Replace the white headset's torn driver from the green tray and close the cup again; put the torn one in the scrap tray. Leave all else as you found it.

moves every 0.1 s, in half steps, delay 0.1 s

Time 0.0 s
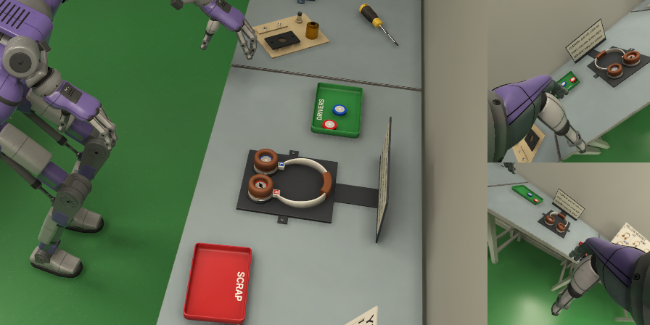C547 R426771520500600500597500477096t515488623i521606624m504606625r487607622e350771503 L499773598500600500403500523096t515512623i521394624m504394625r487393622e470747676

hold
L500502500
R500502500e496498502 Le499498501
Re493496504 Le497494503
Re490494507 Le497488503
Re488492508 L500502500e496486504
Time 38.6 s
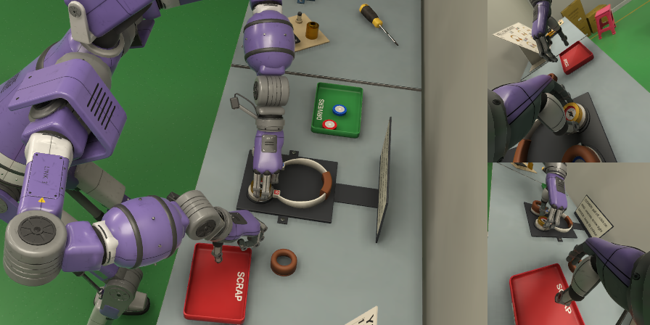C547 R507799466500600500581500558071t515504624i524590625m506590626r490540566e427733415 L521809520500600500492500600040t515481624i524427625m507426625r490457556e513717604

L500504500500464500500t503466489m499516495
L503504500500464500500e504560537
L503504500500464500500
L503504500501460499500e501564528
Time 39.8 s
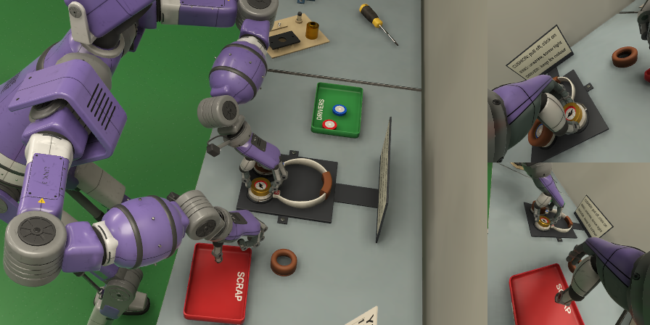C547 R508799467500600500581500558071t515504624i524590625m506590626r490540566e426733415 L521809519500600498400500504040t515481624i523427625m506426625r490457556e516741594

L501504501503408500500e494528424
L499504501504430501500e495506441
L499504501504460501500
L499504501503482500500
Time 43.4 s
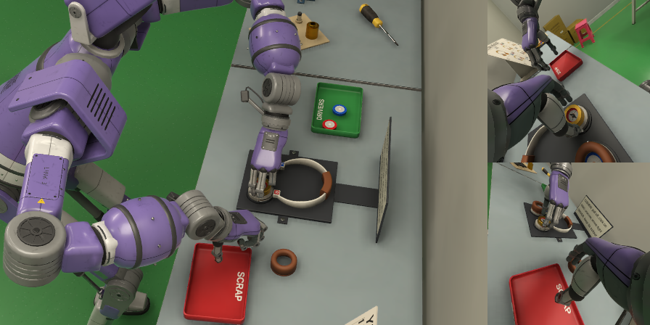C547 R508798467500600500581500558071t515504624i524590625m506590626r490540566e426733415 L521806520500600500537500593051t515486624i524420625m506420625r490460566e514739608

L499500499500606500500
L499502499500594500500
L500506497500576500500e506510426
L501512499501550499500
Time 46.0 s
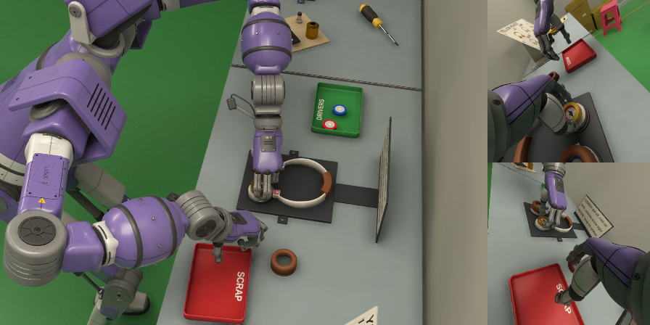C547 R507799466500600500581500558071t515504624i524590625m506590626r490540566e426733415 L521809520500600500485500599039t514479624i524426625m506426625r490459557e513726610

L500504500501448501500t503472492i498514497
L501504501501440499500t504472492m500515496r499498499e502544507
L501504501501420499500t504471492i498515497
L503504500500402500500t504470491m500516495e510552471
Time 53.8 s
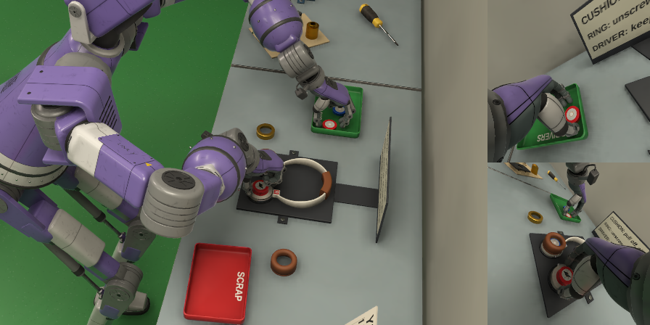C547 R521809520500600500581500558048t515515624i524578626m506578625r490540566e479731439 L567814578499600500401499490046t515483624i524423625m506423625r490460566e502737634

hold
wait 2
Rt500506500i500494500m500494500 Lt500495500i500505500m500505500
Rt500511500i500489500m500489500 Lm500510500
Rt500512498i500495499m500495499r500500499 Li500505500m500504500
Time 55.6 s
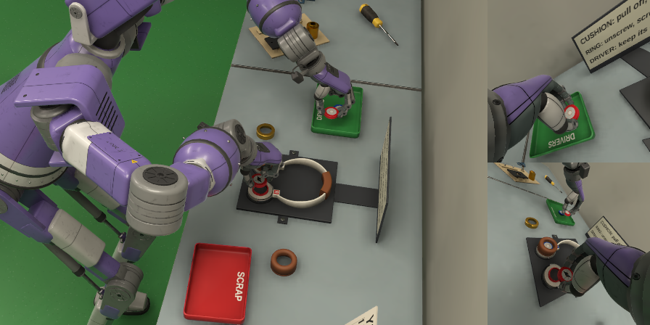C547 R519798513500600500582500558029t515525624i524569626m506569625r490541558e471723433 L565801576500600500400500505029t515476624i524432625m506432625r490460561e499732638

R459500385i499494499e380514432 L432488412500542500500t501487497i499507498m501507498r500499497e512490487
R462496388t501513497i499493498r500501499e375516444 L430494411500540500500t501489497i499505498m501505498e515492481
R462500388t501517496i499492498m500493498e377528456 L430500411500540500500t501490498i499505499e523494472
R462500388t502519495i499490498m500492498e371540465 L429502409499540501500t501488498i499506499m500506498r500499499e526498467
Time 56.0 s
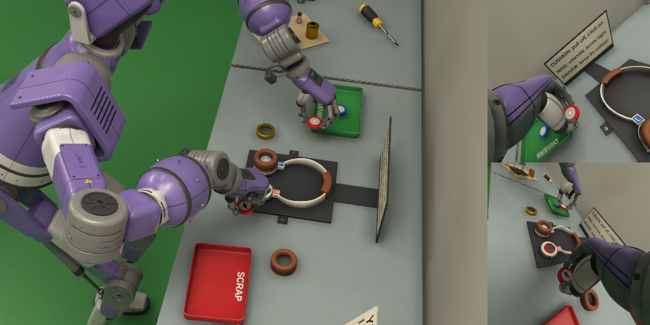C547 R511796491500600500582499558030t515524624i524569625m506568625r490542556e448725420 L552796559501600500405500532030t515477624i524432625m506432625r490459557e501729635

R461502390499498501500t502521494m500491497 L432500409499540501500t501482496i499509498m499509497r500498499e527494459
R462510394 L432500412499540501500t502480495i499510498m499510497
R465520399t502518495i498490497m500492497 L433500413500540500500i498509498
R475540425t502517496 L435502417500536500500t501482496m500509497
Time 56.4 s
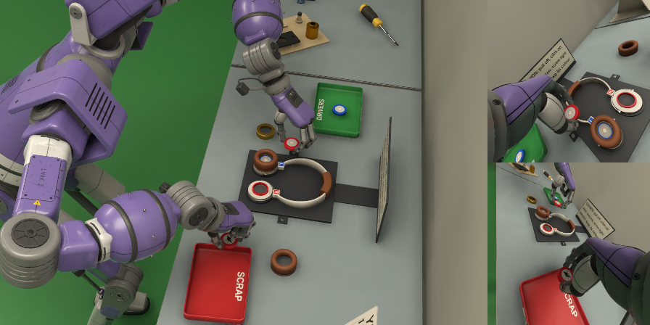C547 R503797468500600501581500558029t515525624i525569626m506568625r490543556e422735415 L538796541500600500418500558030t515476624i524432625m506432625r490457556e506728627

R484558450t502516497i498491498m500493498 L441506423500534500500t501484496i498508498m500508497
R494562478 L452512437499530501500t501485496i499507498m500507497e521502448
R498556493t502516496e513492498 L463520449499524501500t501486497m501507498
R500542500t501515496e518488498 L472526466499516501500m501506498
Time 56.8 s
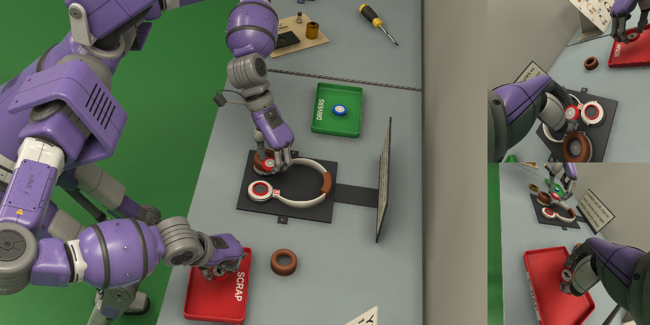C547 R499807457500600500581500558029t515524624i524569626m506568625r490543556e414741416 L525798525500600500435500576030t515477624i523432625m506432625r490457556e511729617

R500530500t501513497i499492498m500494498 L484528479500510500500m500507498
R500518500t501511497i499493498m501495498 L494522492
hold
L500500500
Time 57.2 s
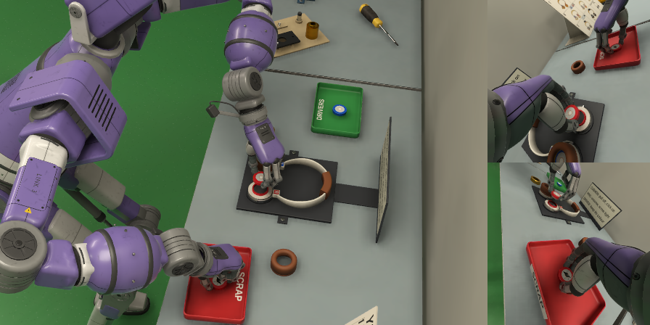C547 R499814457500600500581500558030t515524624i524569625m506568625r490543556e417739415 L521803520500600500442500581030t515477624i524432625m506432625r490457556e513731612

Rt501516496i499492498m500494498
Rt502521494i498490497m499492497 L500500500
Rt502522494m499491497 L500504500
L500510500
Ri498489497 L500512500
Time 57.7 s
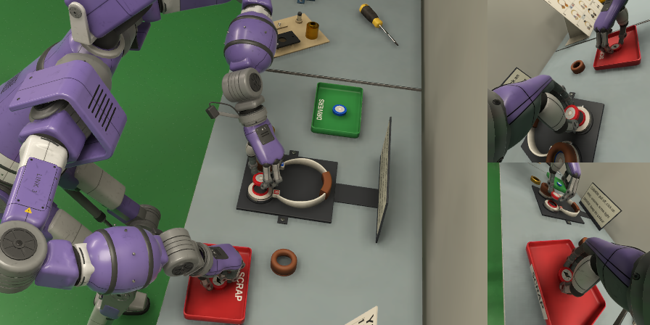C547 R499814457500600500581500558029t515524624i524569625m506568625r490543556e417739415 L521804520500600500441500581030t515477624i524432625m506432625r490457556e513732612

Rt502522494 L500512500
L500512500
L500512500
Rt502521494 L500512500
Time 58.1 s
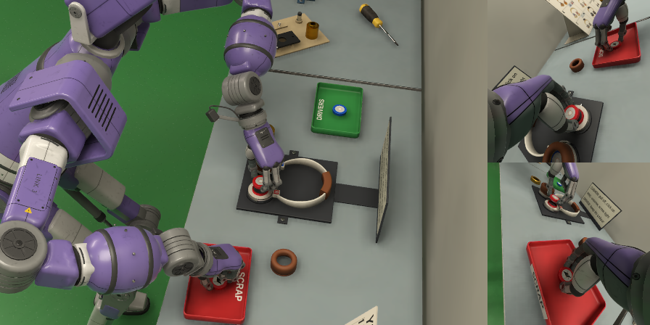C547 R499814457500600500581500558029t515524624i523569625m506568625r490543556e417739415 L521806520500600500441500581030t515477624i524432625m506432625r490457556e513733611

L500512500
L500512500
L500510500
L500508500
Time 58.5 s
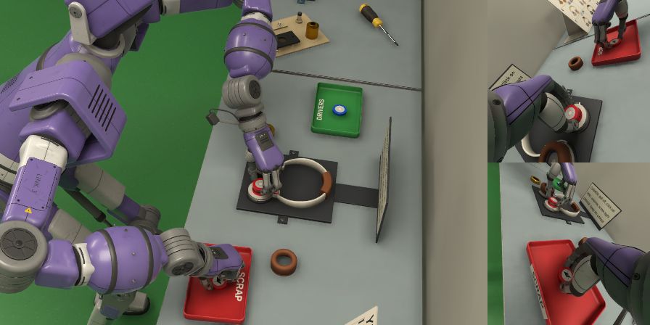C547 R499814457500600500581500558029t515524624i523569625m506568625r490543556e417739415 L521808520500600500441500581030t515477624i524432625m506432625r490457556e513735611

L500508500
L500506500
L500506500
hold
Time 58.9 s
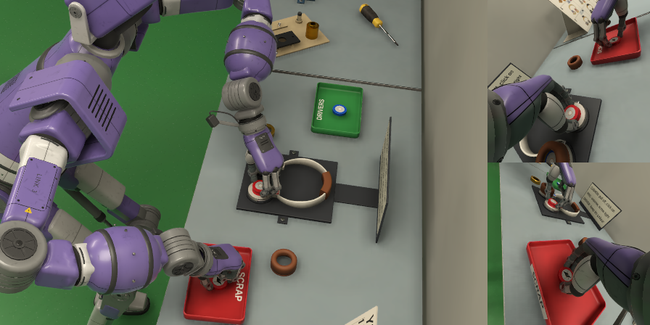C547 R499814457500600500581500558029t515524624i523569625m506568625r490543556e417739415 L521810520500600500441500581030t515477624i524432625m506432625r490457556e513737611

L500504500
L500500500
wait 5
Rt500510498i500495499m500496499 Lt500492499i500503500m500504499
Rt500501500i500499500m500499500 Lt500499500i500501500m500501500
Rt500499500i500501500m500501500 Lt500501500i500499500m500499500
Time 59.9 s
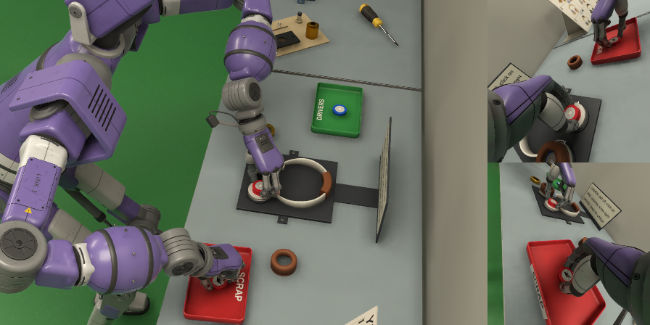C547 R499814457500600500581500558029t515524624i523569625m506568625r490543556e417739415 L521810520500600500441500581031t515477624i524432625m506432625r490457556e513737611

R500500500500502500500t500499500i499502500m500502500 Lt500501500i500498500m500498500
Rt500499500i500502500m500502500 L500502500500502500500t500502500i500498500m500498500
R500498500t500498500i500503500m500503500 L500498500t500502500i500497500m500497500
R500484500t500491500i500508500m500508500r500499504 L500484500t500508500i500492500m500491500r500502504
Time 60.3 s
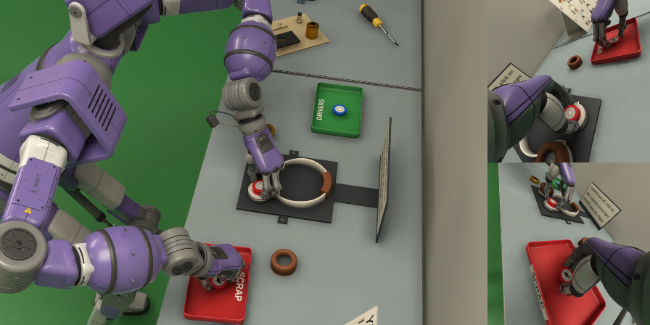C547 R499814457500600500582500558034t515522624i523572625m506571625r490543556e416739415 L521810520500600500442500582035t515479625i524429626m506429626r490457556e513737611

R504468501t500487500i500513500m500514500r500499505 L501466501t500508500i500490500m500490500r500501505
R520456508t500485500i500515500m500516500r500499505 L502450513r500501505
R542452517r500499505 L502442530r500501505
R570462527r500499505 L505452562r500501505e471462563
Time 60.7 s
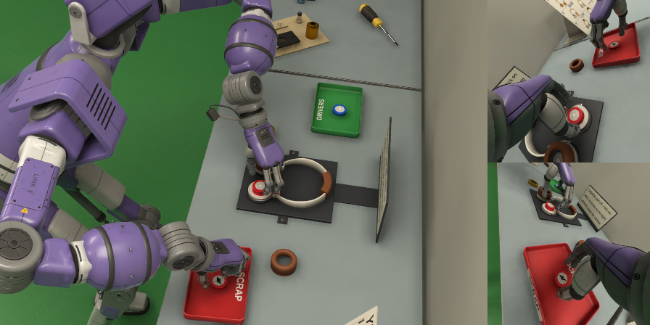C547 R501807458500600500582500557063t515508624i523586625m506586625r490541561e419737415 L521802521500600500442500582053t515487625i524420626m506419626r490458561e512731615

R589478536r500499504 L506472593r500501504e452472592
R599492540 L508486611e440484608
R595498539500498500500 L508494614e430496604
R582504532 L507500613e423504598
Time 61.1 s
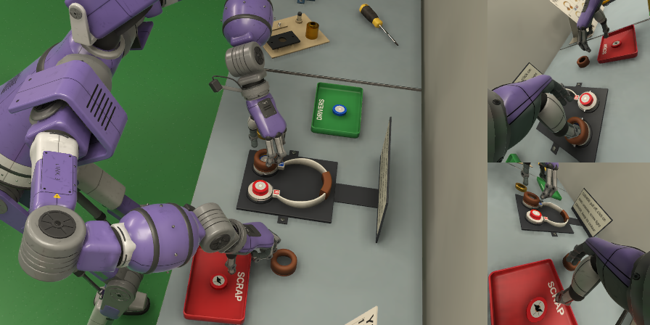C547 R517803464499600500582501558070t515504624i523589625m506589625r490540566e437728417 L523797537500600500442500581054t515488625i524419626m506419626r490459565e504727630

R568508527 L505502612e416506591
R550514519 L507508607501498501500e415510582
R534516513 L505514595e424516561
R519512506 L504528575e442518545
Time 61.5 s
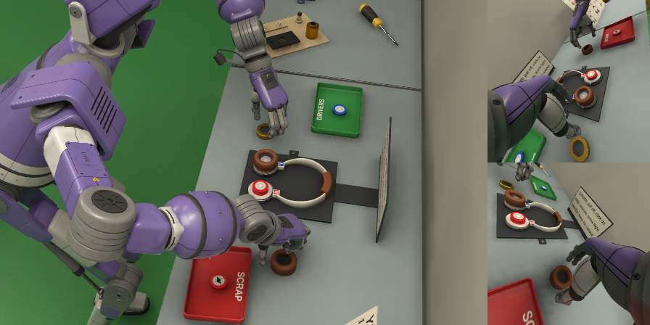C547 R531805470499600500581501558070t515504624i523589625m506589625r490540566e454725423 L524797560500600500442500581054t515488625i524419626m506419626r490460566e488729649

L503540555500500500500
L502544530
L502540513
L501524501
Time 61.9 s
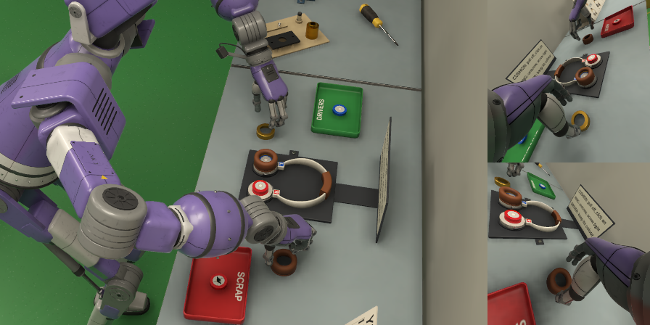C547 R534806471499600500581501558070t515504624i523589625m506589625r490540566e457725424 L525804572500600500441500581054t515488625i524419626m506419626r490460566e479733655

hold
hold
hold
R500510497 L501510499i500499500m501499500
R500522497 L501520499
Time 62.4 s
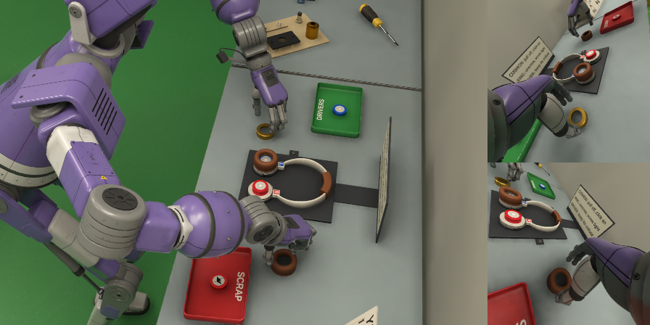C547 R534806470499600500581501558070t515504624i523589625m506589625r490540566e457725424 L525807572500600500441500581054t515488625i524419626m506419626r490460566e480734655

R500532497 L501528499
R500532500 L500530500
R499526499 L500526500e503520497
R500520500e504512501 L500520500e503518497
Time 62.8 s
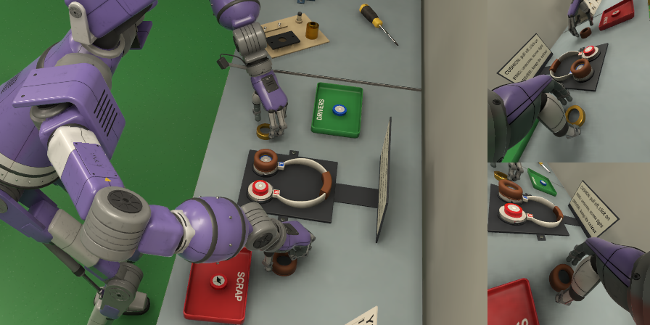C547 R533812470499600500581501558070t515504624i523589625m506589625r490540566e459727424 L525813572500600500442500581055t515488625i524418626m507418626r490460566e481736654

R500512500 L500512500e503508497
hold
hold
hold
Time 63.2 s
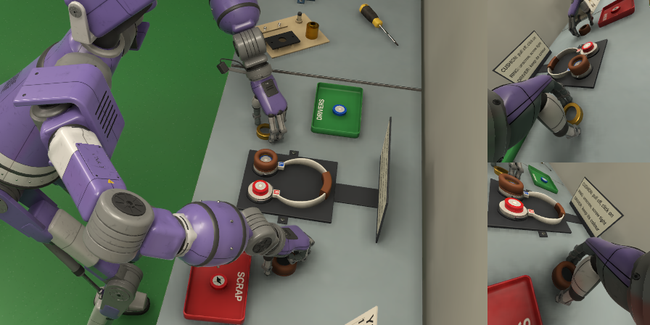C547 R533814470499600500581501558070t515504624i523589625m506589625r490540566e459728424 L525815572500600500441500581055t515488625i524418626m507418626r490460566e482737654

Rt500503500i500497500m501497500 Lt500497500i500503500m500503500
Rt500509500i500492500m501492500 Lt500492500i500509500m500509500
Rt500512500i500488500m500488500 L500500500500498500500t500488500i500512500m500512500
R500500500500502500500t500512500i500488500m500488500 Lt500489500i500512500m500512500
Rt500510500i500489500m500489500 Lt500499499i499501499m500501499
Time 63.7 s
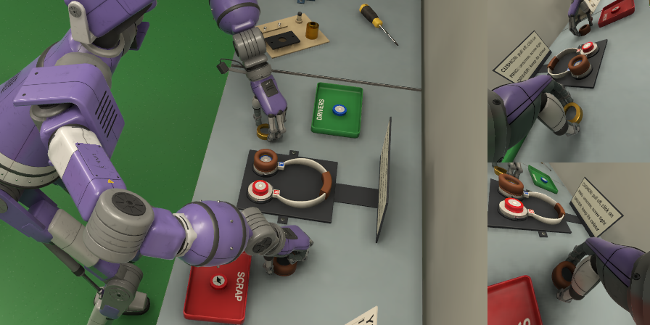C547 R533814470499600500581501558052t515513624i524580625m506580625r490540566e459728424 L525815572500600500441500581042t515483625i524426626m507426626r490460566e481737654

Rt501516498i499494499m500495498r500500499 Lt501481496i498507498m499507497r500500499
Rt503534492i499487497m499488496r500500497 Lt504463488i498515495m499515493r500500497
Rt505548484i498480495m499481493 L500500500500498500500t505454481i498523493m499522491
R500500500500502500500i498478495r500500497 Lt505456482r500500497
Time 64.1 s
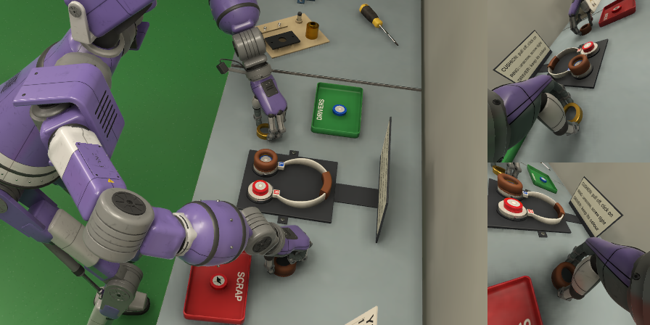C547 R533814470499600500582501558049t514515624i524579625m506579625r490540564e459728424 L525815572500600500441500580039t515481624i524427625m506427625r490459564e481737654

Rt505546483i497474494m500476492r500500497 Lt505455482i496525493m499523491r500500497
hold
Rr500500497 L500496500t505455481r500500497
L500484500500498500500t505456482i498524493
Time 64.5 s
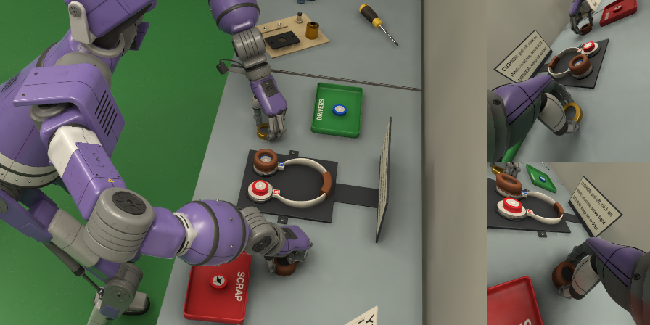C547 R533814470499600500582501557048t514515624i524579625m507579625r490540561e459728424 L525815572500600500440500580038t515480624i523427626m505427625r490459560e481737654

R500498500500502500500r500501497 L500468500500494500500t504457483i498523493m501521492r500499497
R500486500 L500446500500476500500t504458483
R500472500 L498430493500456500500t504459484i497522493r500499498
R499452499t505545484i498475494r500501499 L497430462501438501500t504460485i497521494m499520493r500499499
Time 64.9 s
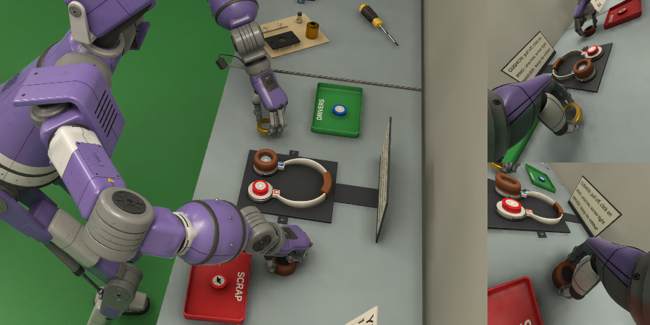C547 R534812470499600500583501556048t514515624i524579625m507579625r490541557e458726424 L525807572500600500431500573038t515480624i525428625m507427625r490459557e479736655

R493442499500498500500 L496444428501428501500
R469444495 L496466401500422500500t504461485r500499499
R442454489500498500500t505544485i497476495m499477493r500501499 L493484387500418497500e644496342
R425472487500498500500 L490496384501420499500e630500310
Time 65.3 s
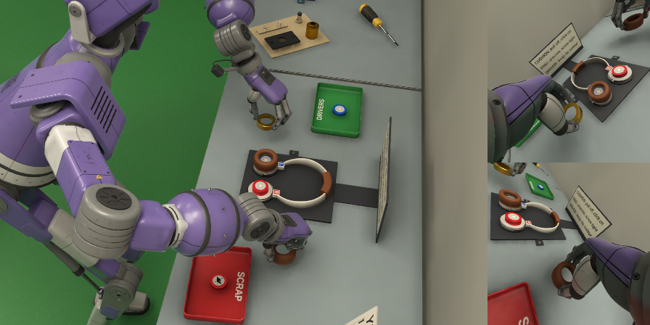C547 R531802470500600500582500557048t514515624i525578625m507579625r490542557e453723422 L525797560499600500407499536038t515480624i525428625m506427625r490458556e494734643

R422486487t505543486i496477495 L490500384501422499500e600512301
R429494488t505542486m499478494 L490502390500426500500e565508307
R439498492500498500500 L491504398500430500500e536486318
R453500495 L493508414500440500500e513470345
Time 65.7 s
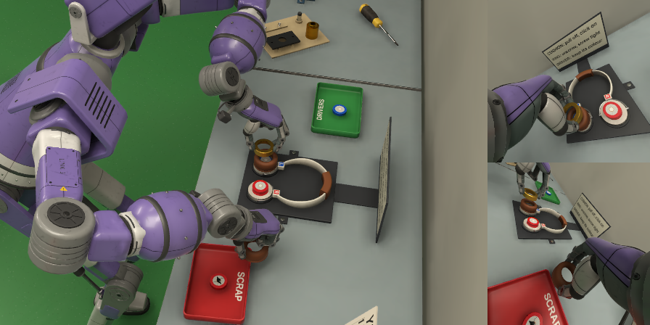C547 R516798467500600500582500557048t515515624i524579625m506579625r490543556e436727417 L523797537500600500402500482038t515480624i525428625m506427625r490457556e515735605

R462502494t505542486 L493512428500450500500e500484374
R479502497 L495520449500466500500e496506419
L497524468500482500500
R500500503500500503500 L499518486500492500500
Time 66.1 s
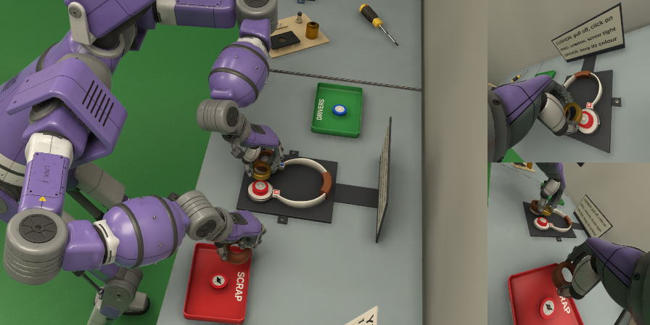C547 R508799466500600500581500558048t515515624i524579625m506579625r490543556e427731415 L521799522500600500414500449038t515480624i525428625m506427625r490457556e516733579

hold
R500498500
hold
L500502500
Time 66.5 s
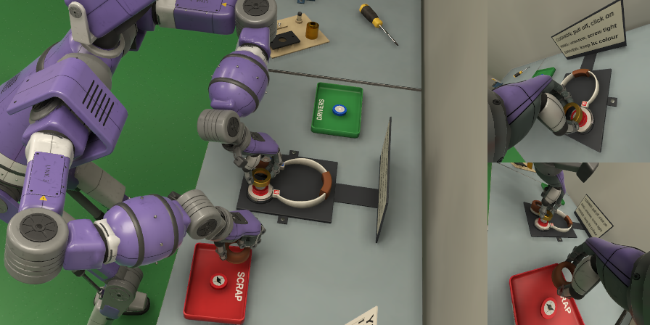C547 R508798466499600500581501558048t516515624i524579625m506579625r490543556e427731415 L521801520500600500416500445038t515480624i525428625m506427625r490457556e516734576

L500506500
L500510500
L501512499
L501512499
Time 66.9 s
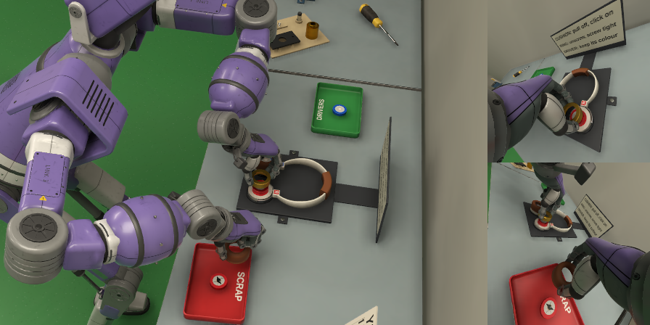C547 R508798466499600500581501558048t516515624i524579625m506579625r490543556e427731415 L521802520500600500416500446038t515480624i525428625m506427625r490457556e516735576

L501512499
Rt503542486 L501512499
L500512500
L500512500
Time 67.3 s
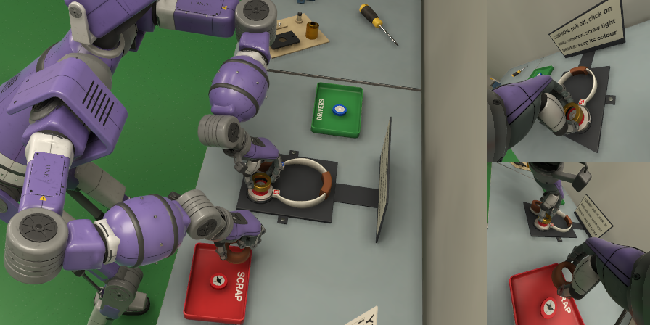C547 R508798466499600500581501558048t515515624i524579625m506579625r490543556e427731415 L521805520500600500416500446038t515480624i525428625m506427625r490457556e516737576

L500510500
L500510500
L500510500
L500510500
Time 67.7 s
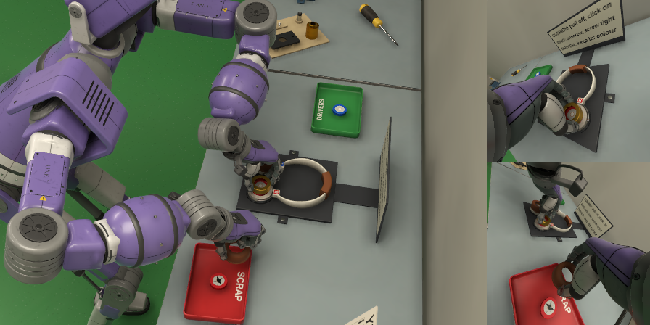C547 R508798466499600500581501558048t515515624i524579625m506579625r490543556e427731415 L521807520500600500416500446038t515480624i525428625m506427625r490457556e516738576

L500506500t504460485i496522493
L500506500
L500504500
L500504500
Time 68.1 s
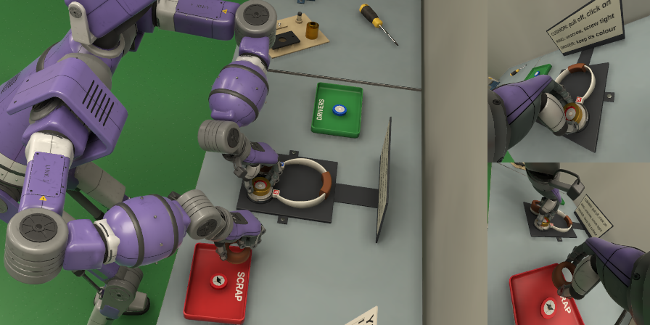C547 R508798466499600500581501558048t515515624i524579625m506579625r490543556e427731415 L521808520500600500416500446039t514480624i523427625m505427625r490457556e516739575

L500500500t505459484
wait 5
Le500514506
Le499536510
Le496556513
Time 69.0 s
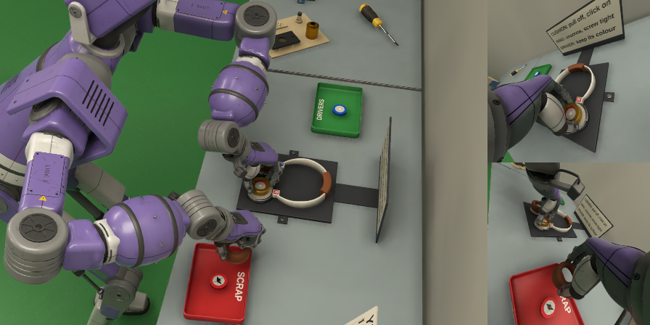C547 R508798466499600500581501558048t515515624i524579625m506579625r490543556e427731415 L521808520500600500416500446039t514480624i523427625m505427625r490457556e516740576

Rt502542486m500478493 Le495560514
L500500500500510500500t504464488i498520495m501518494e495546517
L500502500500534500500t503470491i498517496m501515495
L499504499499562499500t503473493i499515497m501513496
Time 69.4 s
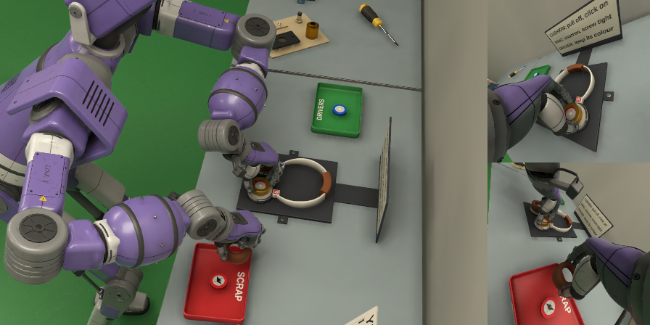C547 R508798466499600500581501558048t513515624i524578625m507579625r490543556e427731415 L521808520500600500414500450039t515480624i523427625m506427625r490457556e515751579

L499504499499588499500t502476494i499514497m500512497e510464569
Rt505541487m499478493 L497504500500602500500t502478495i498513497m500511497
L496504499501606501500
L496504499500606503500t502475494i498514497m500512497e493464592
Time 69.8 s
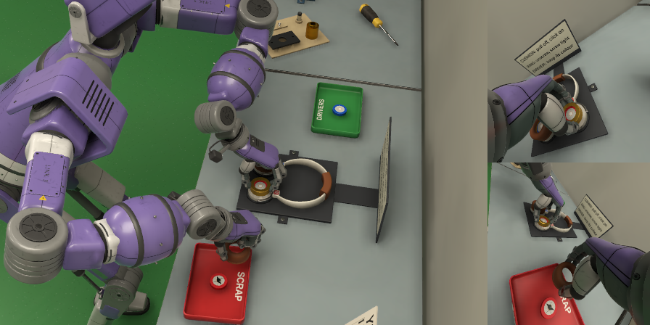C547 R508798466499600500581501558048t513515624i524578625m506579625r490543556e427731415 L521809519501600500402500518040t515481624i523427625m506427625r490457556e516744595

L494504500499608501500t503469491i498516496m500515495
L493504502499606501500t504466489i498518495m500516494e484462576
L493506502500606503500t504465489i498519495m500517494
L494504503500596503500e491442527
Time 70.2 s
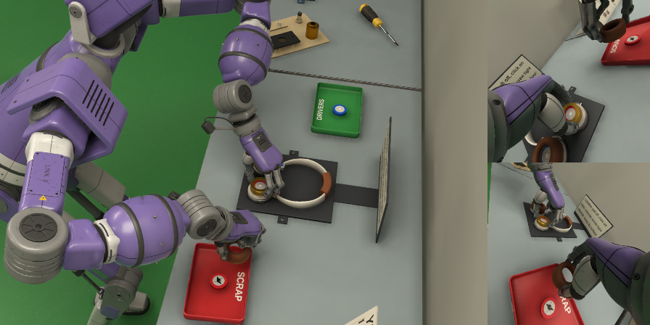C547 R508798466499600500581501558048t513515624i524578625m506579625r490543556e427731415 L521809520501600501433500574039t514481624i523427625m506426625r490457556e514738608

L494504503499578501500
Rt506541487 L494504503499558501500
L496504502500552503500t505468490i498518495m500516495
L496504502501550501500e504480481
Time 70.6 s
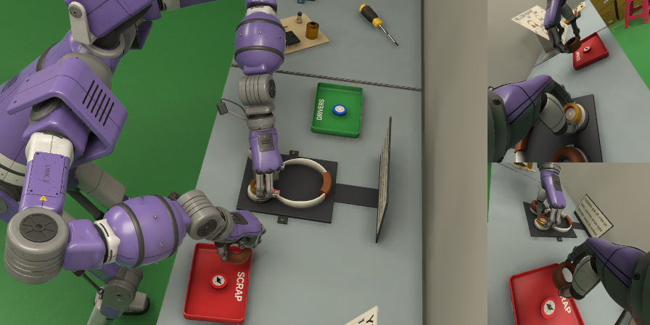C547 R508798466499600500581501558048t514515624i524578625m506579625r490543556e427731415 L521809520501600500479500598039t513480624i523428625m506426625r490457556e513727611

L499504501501550501500t506470491i498517496m500516495e503538506
L497504503500554503500e502578518
L497504503500556503500i498516496m500515495e501588514
L496504504501564501500t504470492
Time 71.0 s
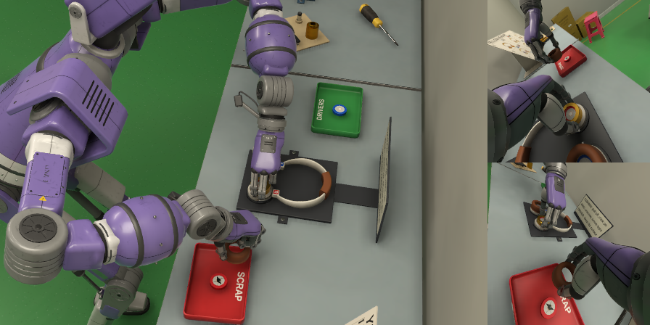C547 R508798466499600500581501558048t515515624i524578625m506579625r490543556e427731415 L521809520501600500521500598039t515481624i524427625m506427625r490457556e513735611

L496504504501582501500
L497504503501600501500m500515496
L497504503500604503500e513528419
L497504503501606501500
